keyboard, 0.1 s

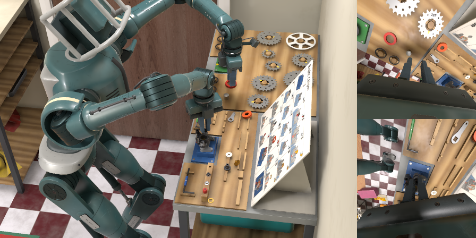R 20 1350 1452, 1 100 0, 94 -1 33, 9. L 121 1316 1657, -1 100 0, 16 0 -99, 24. Base. Camera 1428, -3 67 74, 100 5 0

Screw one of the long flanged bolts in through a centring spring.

R> e3 z15
